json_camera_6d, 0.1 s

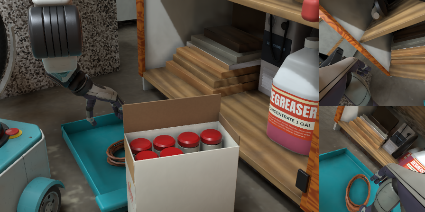R -161 35 1237, 8 88 47, 85 -31 43, 65, tips 15 7 122, 21 88 123, 4 88 122, -13 88 120, -28 89 104. L -154 -404 1400, 1 90 44, -32 42 -85, 93, tips 15 10 122, 21 -103 119, 4 -105 123, -13 -106 119, -28 -102 98. Camera 737, -1 -90 -44
{"right": {"position": [-0.161, 0.035, 1.237], "rotation": [-0.523, -0.370, 0.768, 0.849, -0.308, 0.430], "gripper": 0.065, "thumb": [0.015, 0.007, 0.122], "index": [0.021, 0.088, 0.123], "middle": [0.004, 0.088, 0.122], "ring": [-0.013, 0.088, 0.120], "little": [-0.028, 0.089, 0.104]}, "left": {"position": [-0.154, -0.404, 1.400], "rotation": [0.946, 0.135, -0.294, -0.324, 0.419, -0.848], "gripper": 0.093, "thumb": [0.015, 0.010, 0.122], "index": [0.021, -0.103, 0.119], "middle": [0.004, -0.105, 0.123], "ring": [-0.013, -0.106, 0.119], "little": [-0.028, -0.102, 0.098]}}

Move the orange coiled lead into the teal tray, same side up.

{"right": {"position": [-0.161, 0.028, 1.234], "rotation": [-0.523, -0.369, 0.768, 0.849, -0.309, 0.429], "gripper": 0.066, "thumb": [0.015, 0.008, 0.121], "index": [0.021, 0.088, 0.123], "middle": [0.004, 0.088, 0.122], "ring": [-0.013, 0.088, 0.120], "little": [-0.028, 0.089, 0.104]}, "left": {"position": [-0.154, -0.403, 1.401], "rotation": [0.946, 0.135, -0.295, -0.324, 0.419, -0.848], "gripper": 0.093, "thumb": [0.015, 0.010, 0.122], "index": [0.021, -0.103, 0.119], "middle": [0.004, -0.105, 0.123], "ring": [-0.013, -0.106, 0.119], "little": [-0.028, -0.102, 0.098]}}
